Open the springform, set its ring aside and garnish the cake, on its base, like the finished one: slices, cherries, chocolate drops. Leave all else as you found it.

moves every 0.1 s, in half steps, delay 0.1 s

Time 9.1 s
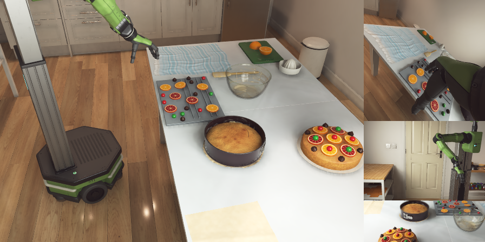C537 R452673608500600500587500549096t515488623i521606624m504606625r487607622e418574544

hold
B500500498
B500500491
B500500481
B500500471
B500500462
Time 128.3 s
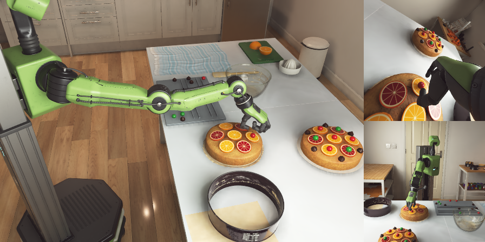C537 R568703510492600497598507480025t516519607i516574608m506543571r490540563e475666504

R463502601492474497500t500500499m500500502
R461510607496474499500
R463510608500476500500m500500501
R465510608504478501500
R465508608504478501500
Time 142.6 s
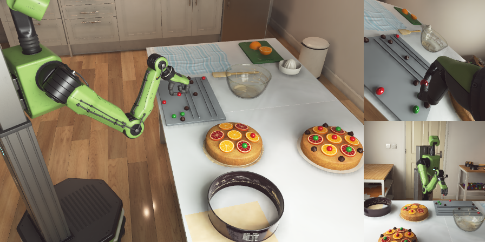C537 R497701565500600502594499533007t518531607i518561608m507543567r490541559e445710520

R543500428499536496500
R543500428499536496500
R542500430499536496500
R542500430499536496500
R541500430499536496500
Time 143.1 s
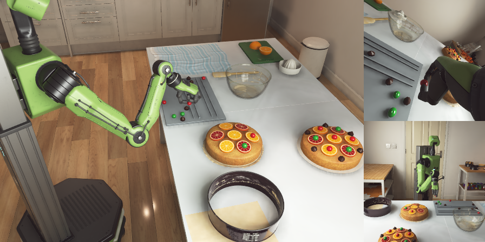C537 R508701547505600503600495501007t518531607i518561608m507543567r490541559e451707505

R541500430501536496500
R542500430501536496500
R542498430501536496500
R540500432501536498500
R539500433501536498500
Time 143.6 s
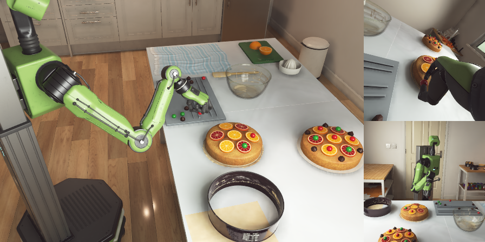C537 R519701529508600502595493469007t518531607i518561608m507543567r490541559e456702492

R538500435503536497500
R538498437503536497500
R535498438503536497500
R535498438505536498500
R535500440505536498500
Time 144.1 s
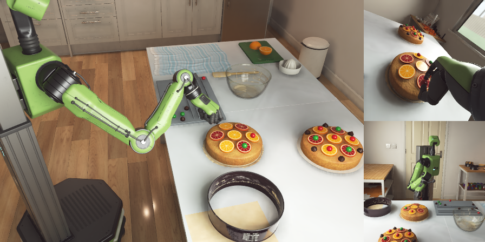C537 R529701513511599502579493440007t518531607i518561608m507543567r490541559e460696484

R534500442504536499500
R531500443506534500500
R531500445506536500500
R530502447507534498500
R529504451507534498500
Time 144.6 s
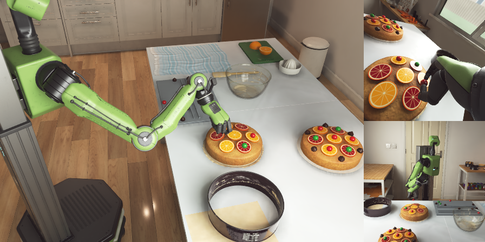C537 R537701499512599505556497417007t518531607i518561608m507543567r490541559e464690481

R524522458506528496500
R518540468504522495500
R509546482501514496500
R503536492
R498520499500502500500
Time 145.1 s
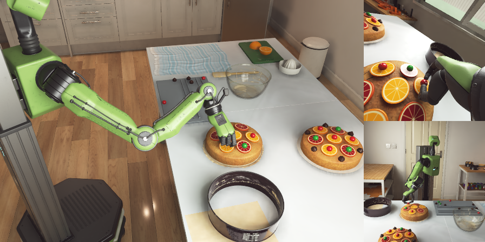C537 R542709492515599506541499409007t518531607i518561608m507543567r490541559e463690480

hold
hold
hold
Rt500501499i500498499
R500498500t501500500i500499500
R500496500t500498500i500502500
